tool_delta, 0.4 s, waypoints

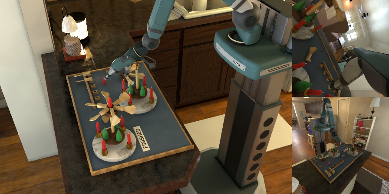R -147 912 1225, -32 91 27, -86 -16 -49, 60, tips 15 -4 124, 15 98 125, 6 44 74. Base. Camera 2008, -1 65 76, 100 1 0

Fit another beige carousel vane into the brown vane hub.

R570546508490484464504t500497500i500502500m500500500 B500500500
